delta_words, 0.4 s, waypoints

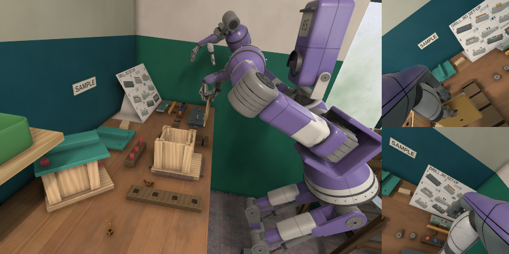R 78 151 1056, 0 100 0, -93 0 38, 96, tips 15 -12 123, 21 106 124, 4 106 125, -13 107 122. L 105 262 795, -5 100 4, 99 6 -12, 3, tips 14 -37 125, 24 -54 126, 6 -56 125, -10 -41 57. Base. Camera 516, 5 45 89, 99 -11 0

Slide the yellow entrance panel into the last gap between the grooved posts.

R right 0 ccw 1 L left 42 up 7 near 90 tipnear 2 tipleft 1 close 3t503481493i498510496m500507496r500500499 B500500500
